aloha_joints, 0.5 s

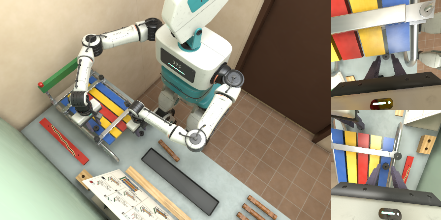R joints 96 25 -92 70 95 -92 -48, 566 -160 163, 0 0 -100, 100 3 0, 40. L joints 78 11 -90 95 78 -88 -5, 403 -14 41, 0 0 -100, -100 -3 0, 40. Torso joints 334. Base. Camera 714 417 1255, -36 -30 -88, -66 75 2
[1.356, 0.196, -1.575, 1.653, 1.357, -1.542, -0.083, 0.31, 1.669, 0.442, -1.599, 1.214, 1.652, -1.612, -0.829, 0.31, 0.334, 0.000, 0.000, 0.000]

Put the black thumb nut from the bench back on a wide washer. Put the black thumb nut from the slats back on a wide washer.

[1.312, 0.194, -1.595, 1.635, 1.312, -1.515, 0.022, 0.29, 1.639, 0.451, -1.601, 1.232, 1.630, -1.586, -0.552, 0.29, 0.334, 0.000, 0.000, 0.000]
